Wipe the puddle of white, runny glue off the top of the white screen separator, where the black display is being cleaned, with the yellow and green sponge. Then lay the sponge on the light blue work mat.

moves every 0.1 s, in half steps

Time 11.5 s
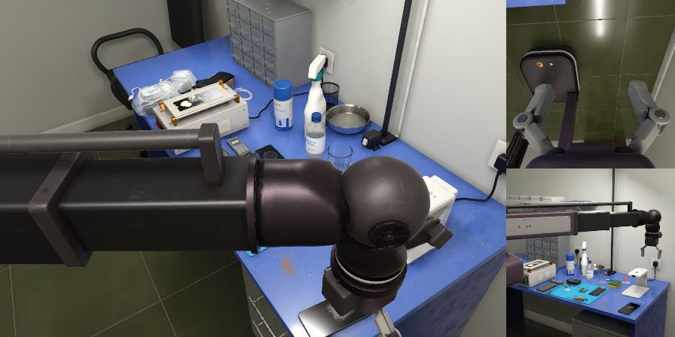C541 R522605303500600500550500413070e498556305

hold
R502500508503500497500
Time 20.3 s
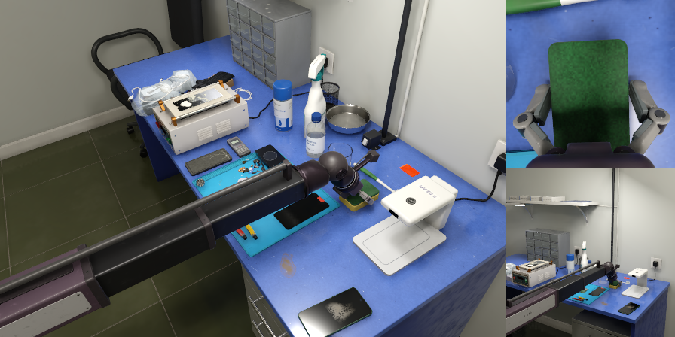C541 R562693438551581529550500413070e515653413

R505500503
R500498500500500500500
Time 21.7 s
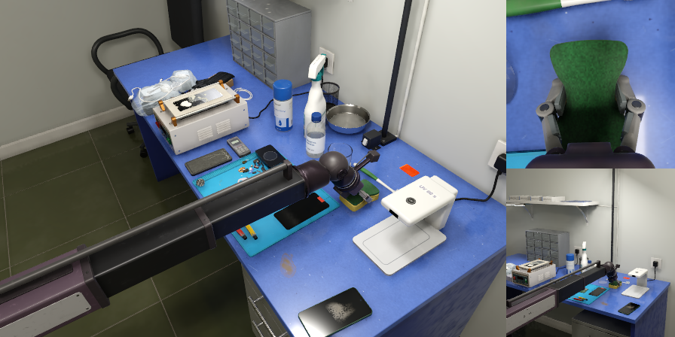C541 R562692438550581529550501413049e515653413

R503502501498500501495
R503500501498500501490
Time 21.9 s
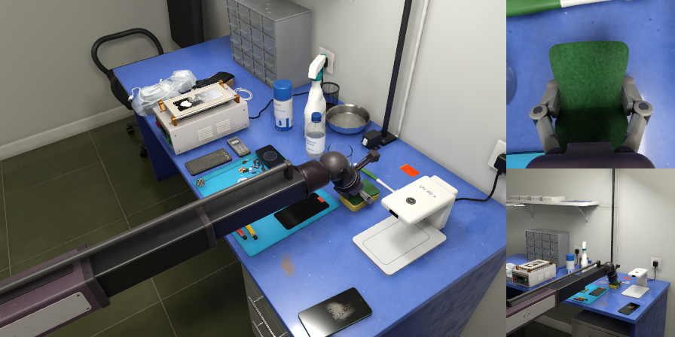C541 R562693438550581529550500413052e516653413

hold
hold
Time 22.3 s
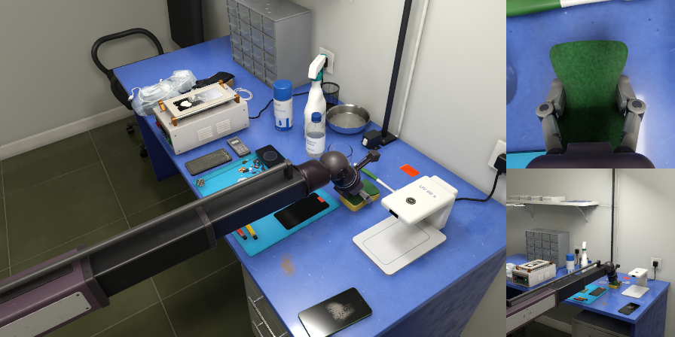C541 R562692438550582529550500413044e516653413

R503500501
R503496501500500500490e501494502
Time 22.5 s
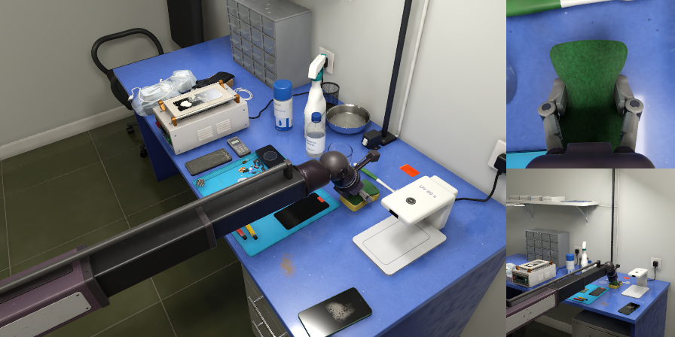C541 R562692438550581529550500413041e516653413

R503484501500500500490e501482502
R503470501500500500505e503470501
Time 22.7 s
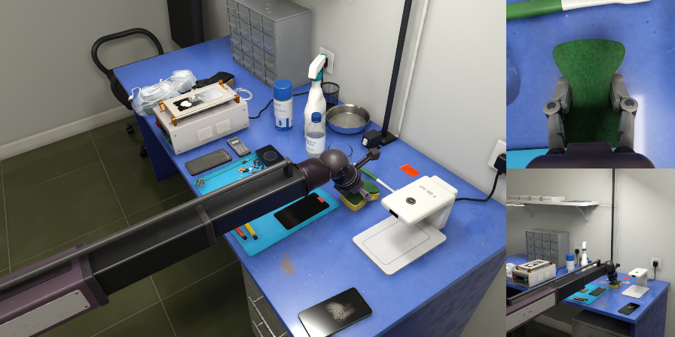C541 R562690438550581529550500413035e516651413

R503458501e500460500
R500448500e497456499
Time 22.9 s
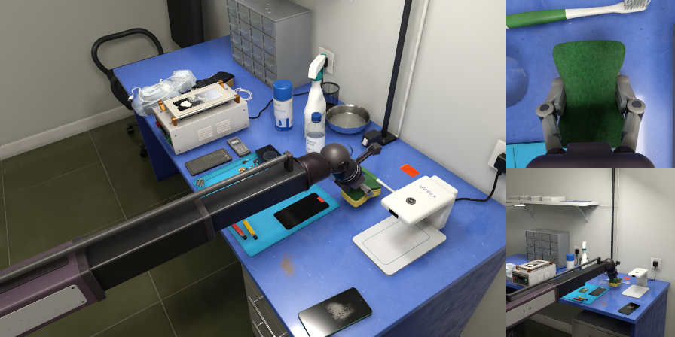C541 R562685438550581529550500413045e516647413

R500442500500500500495e495454497
R500444500e495456497
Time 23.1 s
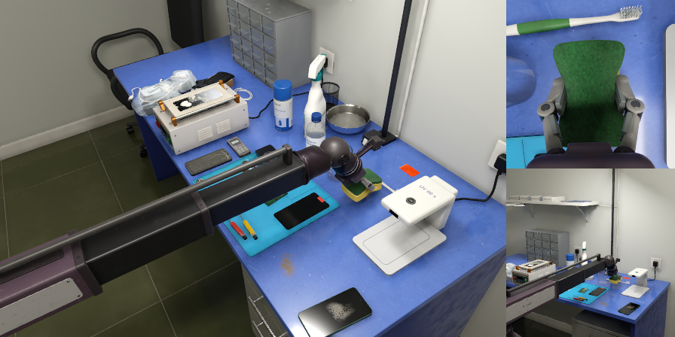C541 R562680438551580530550500413042e515642413

R500444500e497456499
R500448500e500456500
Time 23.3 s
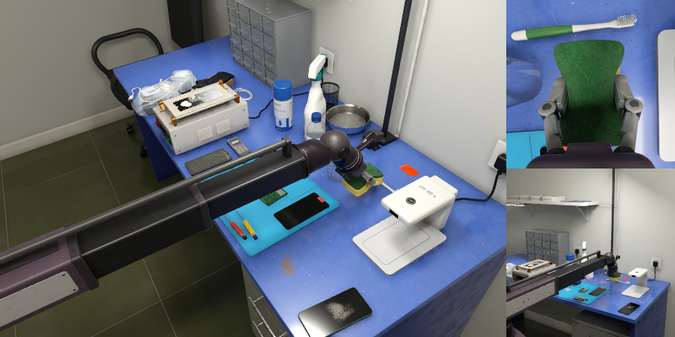C541 R562675438552580530550500413041e515637413

R500446500e499456498
R500448500e500456500
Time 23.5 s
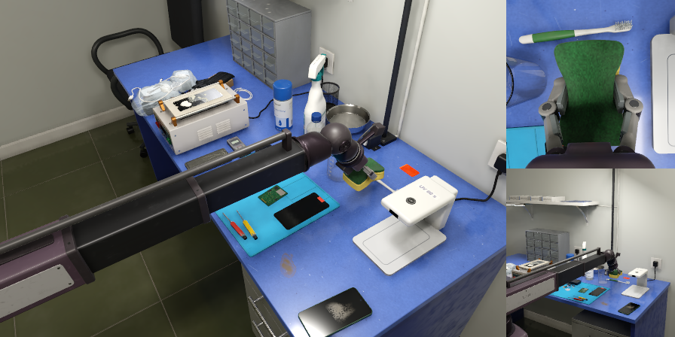C541 R562670438552580530550500413041e515632413

R500446500e499456498
R500446500e500456500
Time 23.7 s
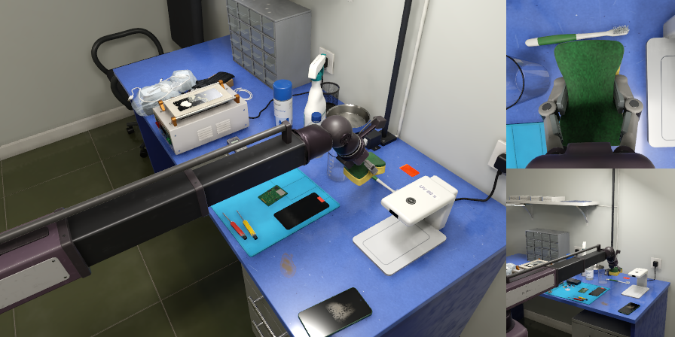C541 R562665438552580530550500413041e515627413

R500446500e497456499
R500448500e500456500
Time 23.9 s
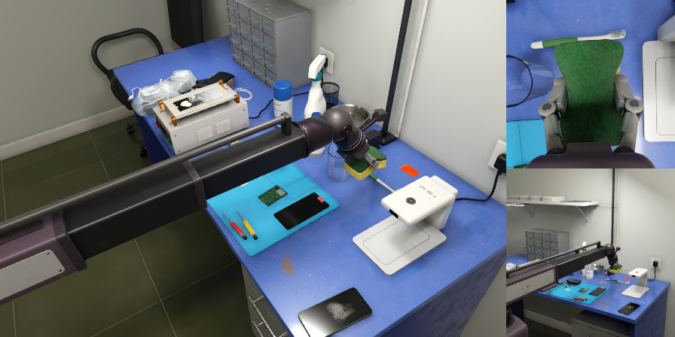C541 R562660438552580530550500413041e515622413

R500448500e500456500
R500452500e500456500
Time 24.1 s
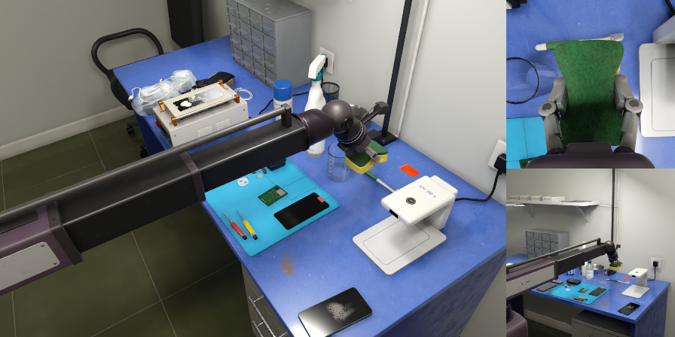C541 R562655438551581530550500413041e515617413

R500462500e505458503
R500476500e503474501
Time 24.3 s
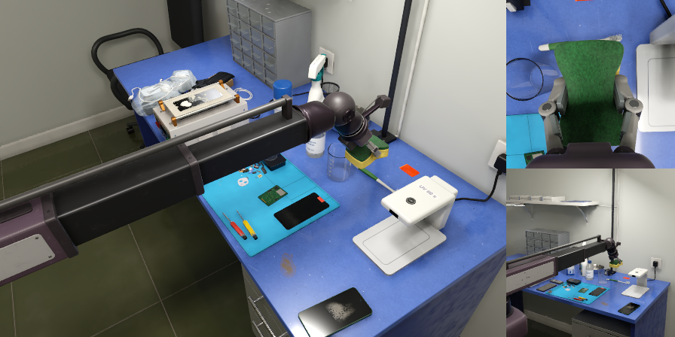C541 R562651438550581529550500413041e516612413

hold
hold
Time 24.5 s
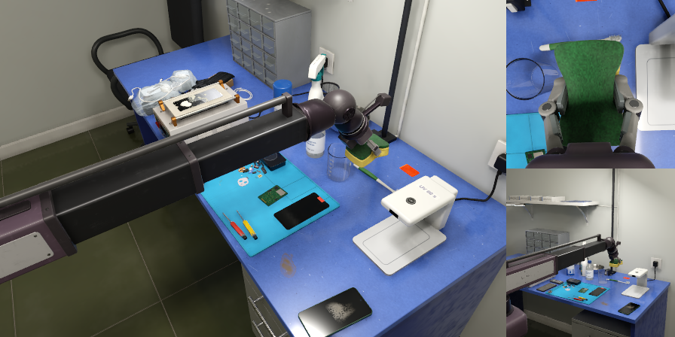C541 R562651438550581529550500413041e516611413

R484500509
R465500521
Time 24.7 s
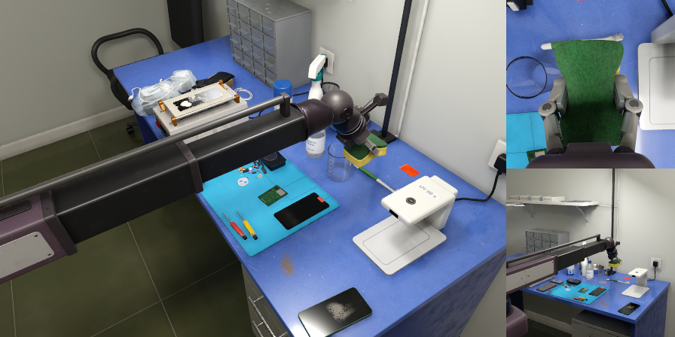C541 R560651439550581529550500413041e515611414

R442498535
R428500545
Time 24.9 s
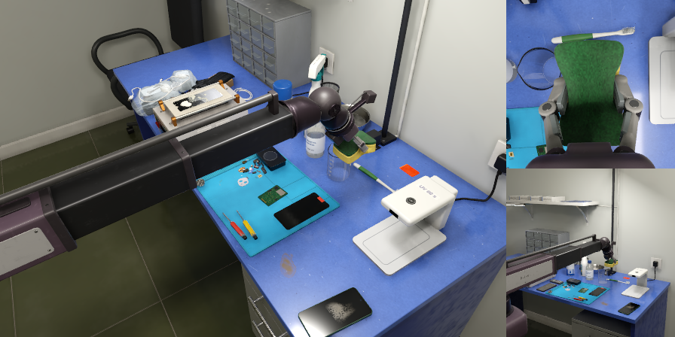C541 R553651444550581529550500413041e509611417

R417500551
R411500557
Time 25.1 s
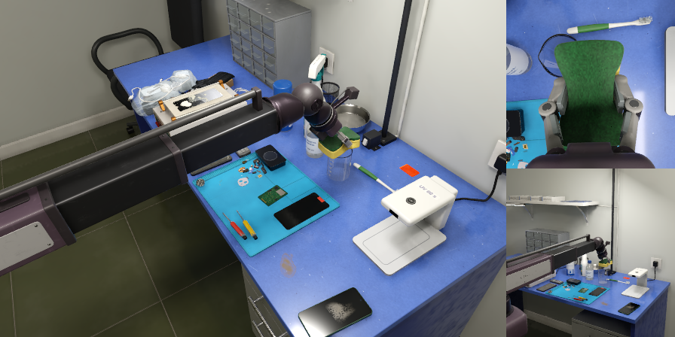C541 R544651450550581529550500413041e501611421

R407500558
R407500558
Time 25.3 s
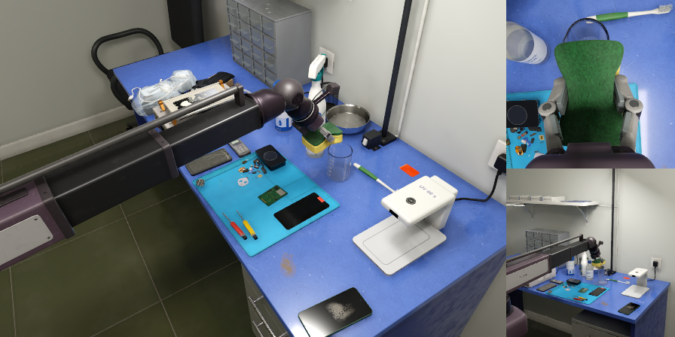C541 R534651456550581529550500413041e491611427

R407500556500498500500
R407500556
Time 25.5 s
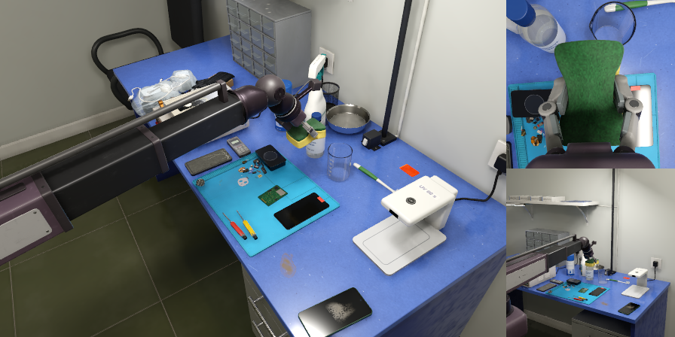C541 R523651462550581529550500414041e482611432

R407500558
R407500558
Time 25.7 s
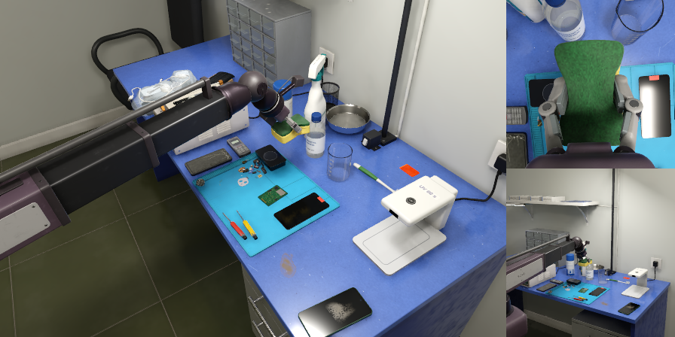C541 R513651469550581529550500414041e473611437

R407500558
R409500558
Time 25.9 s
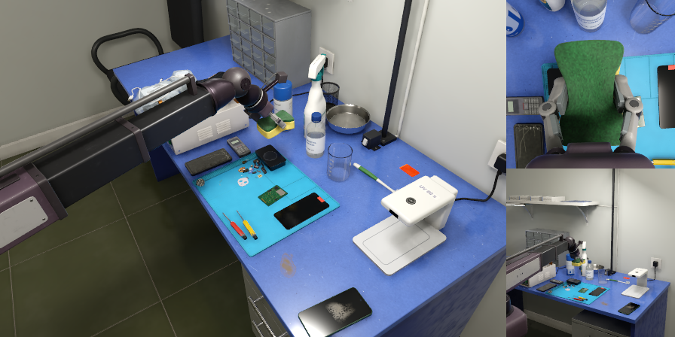C541 R503651475550581529550500414041e463611442

R409500558
R408500556
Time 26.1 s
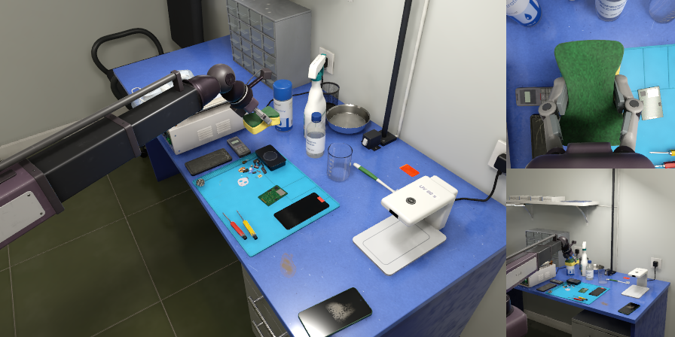C541 R493651481550581529550500414041e454611448

R407500556
R407500558
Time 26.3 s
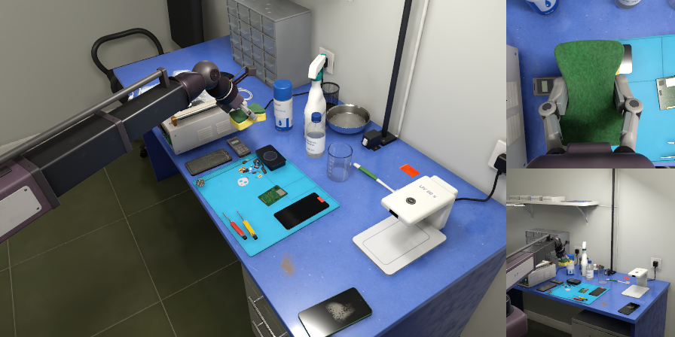C541 R483651488550581529550500414041e445611453

R407500558
R407500558501498502500
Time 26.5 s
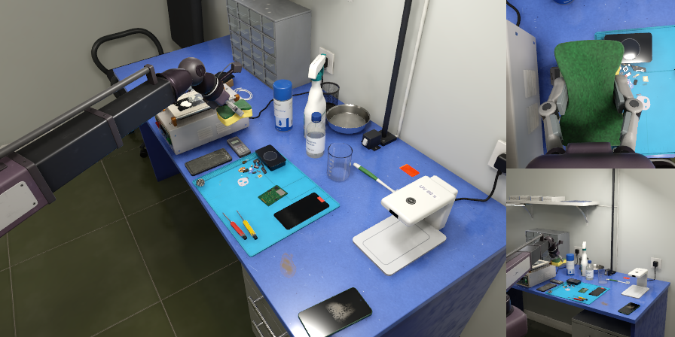C541 R473651494550581529551500414041e436611459

R407500558
R409500558
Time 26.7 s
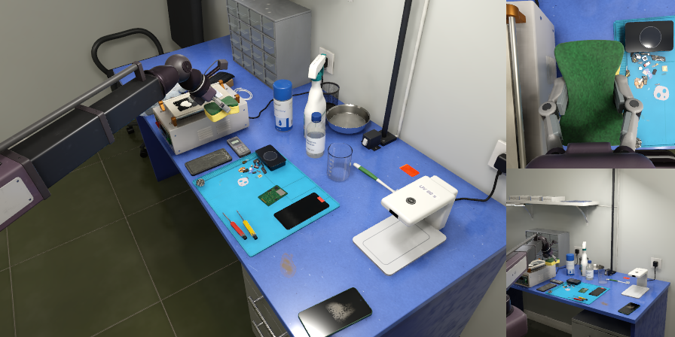C541 R463651500550582530551500414041e428611464

R407500558
R407500558
